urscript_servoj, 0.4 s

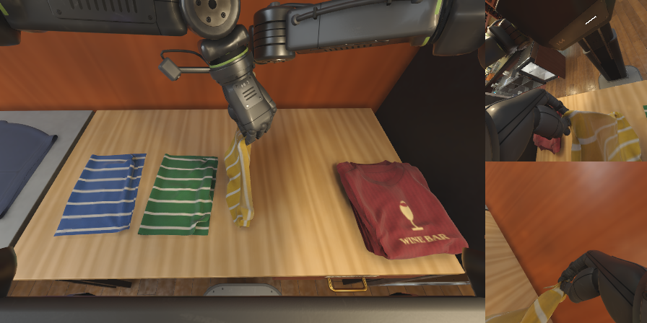R joints 119 22 -117 98 54 -49 77, 619 -6 1195, 35 1 -94, 88 33 33, 0, tips 11 40 101, 18 46 105, 8 49 106, -10 41 102, -23 43 92. L joints 120 26 -105 107 136 -65 -75, 391 -7 1194, 27 0 -96, 76 61 22, 0, tips 13 -45 100, 18 -48 106, 4 -33 102, -11 -38 102, -23 -39 91. Torso joints 819. Base. Head 0 54. Camera 128 0 1479, 58 0 -82, 0 -100 0
servoj([2.0703, 0.3756, -2.0412, 1.7154, 0.9492, -0.8581, 1.3502]) # right
rq_move(255) # right
set_thumb([0.011, 0.040, 0.101]) # right
set_index([0.018, 0.046, 0.105]) # right
set_middle([0.008, 0.049, 0.106]) # right
set_ring([-0.010, 0.041, 0.102]) # right
set_little([-0.023, 0.043, 0.092]) # right
servoj([2.0949, 0.4453, -1.8256, 1.8644, 2.3782, -1.1364, -1.3144]) # left
rq_move(255) # left
set_thumb([0.013, -0.045, 0.100]) # left
set_index([0.018, -0.048, 0.106]) # left
set_middle([0.004, -0.033, 0.102]) # left
set_ring([-0.011, -0.038, 0.102]) # left
set_little([-0.023, -0.039, 0.091]) # left
set_torso([0.819])
set_base([0.000, 0.000, 0.0000])
set_head([-0.0007, 0.9497])

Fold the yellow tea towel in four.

servoj([2.0168, 0.4718, -2.0762, 1.7397, 0.8557, -0.8205, 1.3698]) # right
set_thumb([0.019, 0.071, 0.079]) # right
set_index([0.016, 0.024, 0.093]) # right
set_middle([0.005, 0.034, 0.099]) # right
set_ring([-0.010, 0.042, 0.103]) # right
servoj([2.0246, 0.3122, -1.8437, 1.7592, 2.3525, -1.0752, -1.2866]) # left
set_thumb([0.019, -0.072, 0.078]) # left
set_index([0.016, -0.022, 0.092]) # left
set_middle([0.005, -0.027, 0.098]) # left
set_little([-0.023, -0.040, 0.091]) # left
set_base([0.000, 0.000, 0.0002])
set_head([-0.0019, 0.9489])
